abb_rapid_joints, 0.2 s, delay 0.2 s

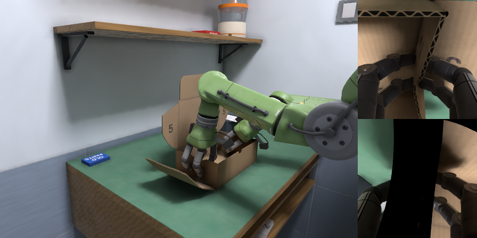R joints -19 -11 22 81 138 61 96, 584 -111 38, 71 -11 -69, -1 99 -17, 9, tips 18 -4 144, 18 20 145, -18 14 145, -18 -8 145. L joints -10 11 7 84 141 113 62, 544 125 29, 18 0 -98, 0 100 0, 0, tips 18 5 145, 18 -8 140, -18 -6 138, -18 8 138. Torso joints 723. Base. Camera 135 670 366, 64 -72 -26, -75 -67 1
T_ROB_R: MoveAbsJ [-19.4,-10.8,22.0,81.1,138.0,61.4,96.2], vmax, fine, tool0;
T_ROB_R: g_MoveTo 8.5;
T_ROB_R: Set_thumb [18.4,-4.2,144.2];
T_ROB_R: Set_index [18.4,20.3,144.5];
T_ROB_R: Set_middle [-18.4,14.1,145.0];
T_ROB_R: Set_ring [-18.4,-7.5,145.4];
T_ROB_L: MoveAbsJ [-9.7,11.0,7.2,84.4,141.4,112.9,62.4], vmax, fine, tool0;
T_ROB_L: g_MoveTo 0.0;
T_ROB_L: Set_thumb [18.1,5.5,145.4];
T_ROB_L: Set_index [18.4,-8.2,139.6];
T_ROB_L: Set_middle [-18.4,-6.4,138.1];
T_ROB_L: Set_ring [-18.4,7.7,138.1];
Set_torso [723.1];
Set_base [0.0,0.0,0.0];

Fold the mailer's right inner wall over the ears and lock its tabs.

T_ROB_R: MoveAbsJ [-19.6,-11.2,21.6,81.5,137.4,59.8,97.6], vmax, fine, tool0;
T_ROB_R: g_MoveTo 13.4;
T_ROB_R: Set_thumb [18.4,-5.2,144.2];
T_ROB_R: Set_index [18.4,24.4,144.5];
T_ROB_R: Set_middle [-18.4,10.0,143.0];
T_ROB_R: Set_ring [-18.4,-2.6,143.4];
T_ROB_L: MoveAbsJ [-8.9,14.7,7.4,79.4,138.9,119.1,58.3], vmax, fine, tool0;
T_ROB_L: Set_thumb [18.3,-7.6,138.5];
T_ROB_L: Set_index [18.4,0.8,136.2];
T_ROB_L: Set_middle [-18.4,3.8,133.2];
T_ROB_L: Set_ring [-18.4,-3.0,133.4];
